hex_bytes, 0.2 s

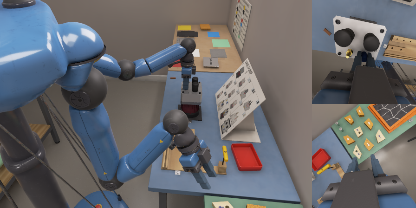R 151 618 439, 47 84 -28, -55 2 -84, 41. L 143 633 1033, 0 100 0, -12 0 -99, 17. Base. Camera 1650, -2 59 81, 100 3 0

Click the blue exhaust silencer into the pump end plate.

800800800800800800917800800800800800800AD1800800800
